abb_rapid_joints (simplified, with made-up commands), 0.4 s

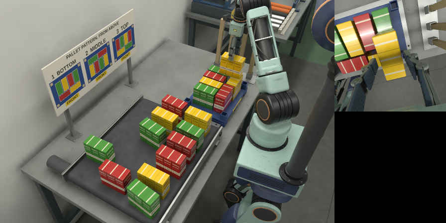R joints 47 42 -26 80 19 62 -69, 287 -518 201, 0 -1 -100, -12 -99 1, 62. Torso joints 424. Base. Camera 56 843 1065, 29 -66 -69, -91 -41 0
MoveAbsJ [46.8,42.0,-26.2,80.3,19.3,61.7,-69.1], v10, fine, tool0;
g_MoveTo 61.6;
Set_torso [424.3];
Set_base [0.0,0.0,0.0];

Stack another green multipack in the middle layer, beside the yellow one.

MoveAbsJ [38.7,33.2,-28.7,90.3,17.4,60.7,-57.9], v200, fine, tool0;
g_MoveTo 101.6;
Set_base [-0.1,-0.1,0.0];
